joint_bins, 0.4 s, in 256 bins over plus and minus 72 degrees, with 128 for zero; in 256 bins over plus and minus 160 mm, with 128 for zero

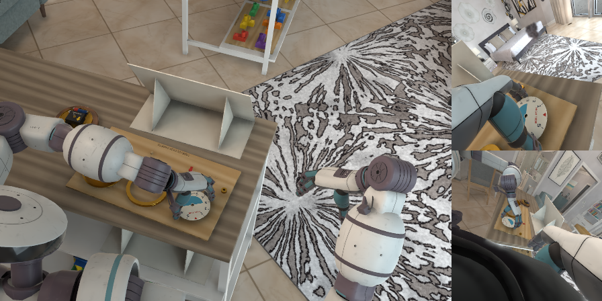R joints 16 74 69 94 110 -115 -43, 418 -698 1083, 0 1 -100, 64 77 1, 119, tips 21 -14 152, 30 130 154, 6 130 154. L joints 131 2 -90 113 60 -72 68, 515 -338 897, 1 -1 -100, -66 75 -1, 106, tips 22 4 153, 34 -122 155, 9 -123 154. Torso joints 280. Base. Camera -320 -405 2143, 65 -2 -76, 4 -100 6

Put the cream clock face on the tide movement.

128 128 128 128 128 128 128 255 128 128 128 128 128 128 128 128 128 131 128 131 127 132 127 127 196 128 128 128 128 128 128 128 128 128 127 128 128 128
